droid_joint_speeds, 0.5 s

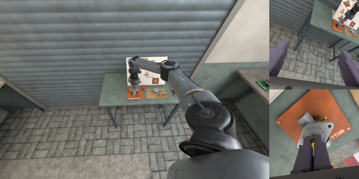R joints 54 63 -66 51 -73 -7 -16, 451 -623 114, 0 0 -100, -100 0 0, 8. L joints 75 65 -53 97 -66 33 -100, 546 244 499, 24 -82 -53, -85 -44 30, 94. Torso joints 615. Base. Head -65 52. Camera 191 -68 862, 26 -56 -79, -91 -42 0

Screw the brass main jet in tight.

[-0.17, -0.05, 0.38, -0.06, -0.10, -0.20, 1.91, 0.94, 0.00, 0.00, 0.00, 0.00, 0.00, 0.00, 0.00, 0.00, 0.000, 0.000, 0.000, 0.000, 0.00, 0.00]
